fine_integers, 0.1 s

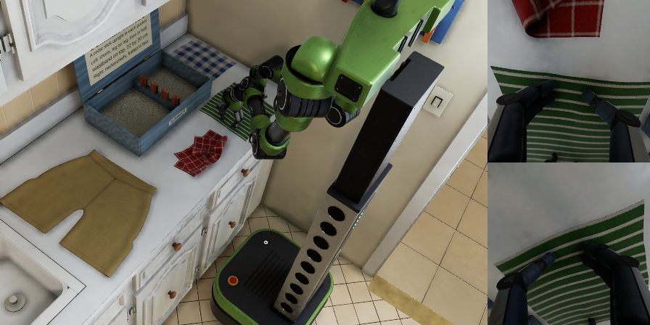R 483 -306 19, 0 0 -100, -95 32 0, 40, tips 0 -29 146, 12 28 147, -12 28 147. L 478 -119 17, 0 0 -100, 100 0 0, 40, tips 0 29 145, 12 -28 146, -12 -28 146. Base. Camera -259 1169 1539, 28 -58 -77, -79 -59 15
48330,-30630,1855,18266,-25520,-48,3993,0,-2926,14550,1152,2781,14697,-1152,2774,14702,47793,-11913,1673,-22200,-22187,-15,4006,0,2893,14545,1152,-2822,14615,-1152,-2825,14631,0,0,0

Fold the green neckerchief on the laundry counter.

48391,-30572,1489,18271,-25517,-47,3991,0,-2934,14546,1152,2793,14691,-1152,2786,14695,47770,-11818,1247,-22192,-22184,-30,3997,0,2915,14552,1152,-2809,14637,-1151,-2814,14662,1,0,0
